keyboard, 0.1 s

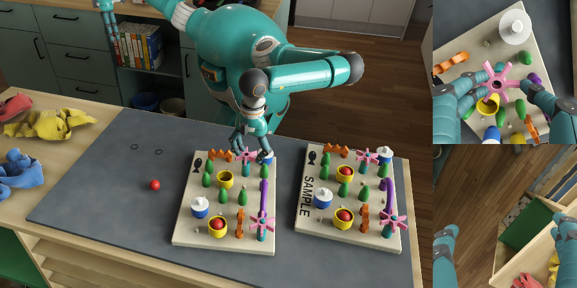R -438 603 1423, 0 100 -1, 39 -1 -92, 126, tips 0 -75 146, 12 74 147, -12 74 147. L 84 694 763, 1 100 1, 80 0 -60, 40, tips 0 29 145, 12 -28 147, -12 -28 146. Base. Camera 1661, -1 65 76, 100 2 0

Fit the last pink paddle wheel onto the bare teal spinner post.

L> f3 x15
